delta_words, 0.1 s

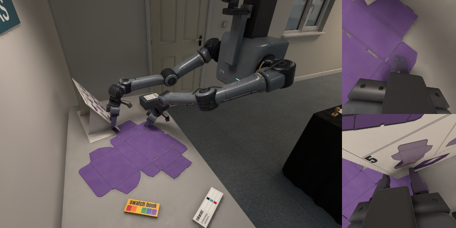R -352 671 928, -23 97 -6, -34 -2 94, 51. L -155 739 996, -55 83 13, 24 1 97, 0. Base. Camera 760, 1 55 84, 100 -2 0

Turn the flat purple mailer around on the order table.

R left 4 down 2 near 1 tipnear 1 ccw 1 close 3 L right 10 down 13 away 1 cw 1 tipright 2 open 5
